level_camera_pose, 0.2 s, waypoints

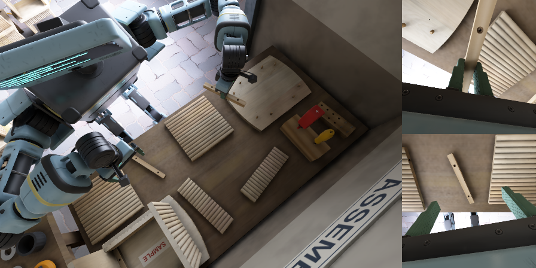R -292 681 131, 0 100 0, -65 0 -76, 110. L 53 731 433, -8 100 -4, -49 -7 -87, 17. Base. Camera 880, -6 94 33, 100 6 0
R427670283500600500435500424110 L513683358492600496451493413017 B500500500

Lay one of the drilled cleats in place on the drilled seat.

L524683367491600496452492413000
